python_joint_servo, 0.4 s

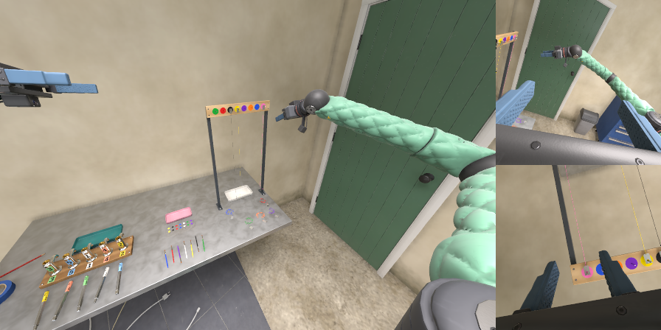R joints 84 78 -69 113 -120 53 -142, 820 -517 637, 87 6 -48, -7 100 0, 54. L joints 58 35 -13 115 -61 69 -6, 645 139 819, -2 -100 -7, -98 0 22, 110. Torso joints 844. Camera 140 -44 848, 80 -33 -51, -39 -92 0
right.servo_j([1.469, 1.365, -1.199, 1.964, -2.087, 0.922, -2.475])
right.gripper.move(0.054)
left.servo_j([1.008, 0.614, -0.236, 2.006, -1.069, 1.210, -0.098])
left.gripper.move(0.110)
torso.move(0.844)

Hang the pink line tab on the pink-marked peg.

finish()
